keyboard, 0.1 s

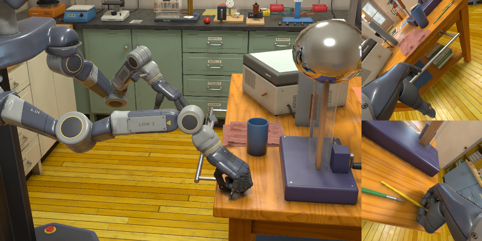R 128 688 1081, 0 100 -1, 94 -1 -35, 0, tips 17 36 106, 19 55 107, 6 44 70, -10 40 62, -21 39 55. L -53 667 1556, 0 100 0, -94 0 34, 96, tips 15 12 123, 21 -106 124, 4 -106 125, -13 -107 122, -28 -104 102. Camera 1463, -1 40 92, 100 2 0

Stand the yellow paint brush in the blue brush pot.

R> r2 middle 0 0 -2 ring 0 0 -1
